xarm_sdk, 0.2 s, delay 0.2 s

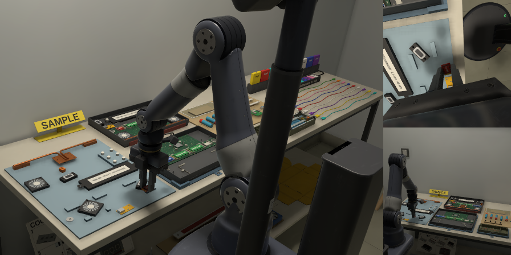R 404 16 61, 0 0 -100, -99 -16 0, 21. Base. Camera -409 768 809, 59 -67 -44, -71 -70 10
arm.set_servo_cartesian([403.6, 16.3, 61.1, 179.9, -0.2, -80.8])
arm.set_gripper_position(159)
base.move(0.0, 0.0, 0.0)

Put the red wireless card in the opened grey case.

arm.set_servo_cartesian([427.0, -59.6, 95.6, 179.9, -0.1, -81.5])
arm.set_gripper_position(83)
